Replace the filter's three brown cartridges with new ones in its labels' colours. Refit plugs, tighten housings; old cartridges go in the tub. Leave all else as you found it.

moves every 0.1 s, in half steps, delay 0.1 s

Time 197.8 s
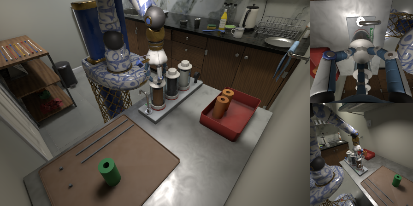C542 R495597401500600500466500594034t500476645i522512645m477513646e444490446

R500498500500420500500e485502486
R498500501500444500500e463510460
R498500501500454500500t500523488i469483479m534483478e443520440
R498500501500456500500t500519492i475486485m529486484e436528430
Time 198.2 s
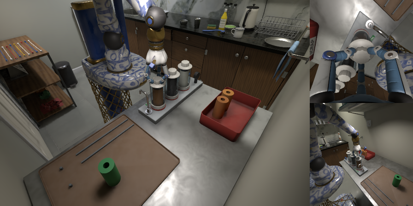C542 R496597401499600500422499562034t500476645i522512645m477512646e439491440

R497498500500464500500t500523489i470483480m533484479e447530437
R497498500500482500500t500526486i467481476m536482475
hold
hold
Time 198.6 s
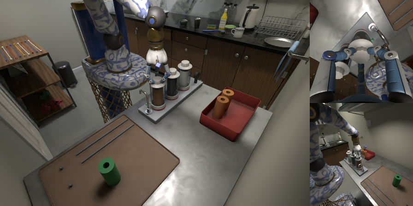C542 R496597401500600500410500544034t500475645i522512645m477512646e429496429

Rt500517493i478488488m524488488e492506491
R498496501t500503499i496498499m505498499
R497496500500506500500t500499500i501500500m499500500e492504491
R500498500500514500500t500499500i501501500m499501500e493504490
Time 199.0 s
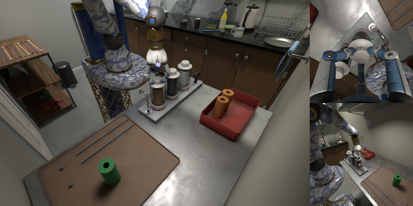C542 R496597401500600500410500544035t500475645i522512646m477512646e428497428

R498500501500532500500t500499499i501501499m499501499e494506492
R498500501500552500500t500498499i501502499m499501499
R498500501500576500500t500493500i506505500m494503500
R500500503500596500500t500491501m494504500
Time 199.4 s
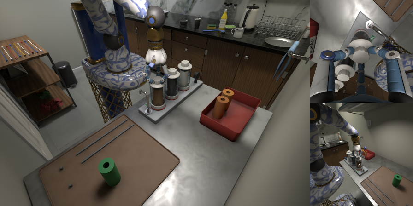C542 R495597401500600500428500570041t500471645i524513645m475514646e427498427

R501500502500604500500t500494501i506503501
R500500500500608500500i503502501
R500500500500608500500
R500500500500608500500m500500501
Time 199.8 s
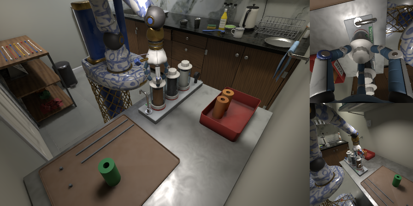C542 R495597401500600500500500600055t500464646i530517646m469518646e435493436

R502498499500606500500
R502498499500606500500
R500500500500608500500
R498500501500608500500
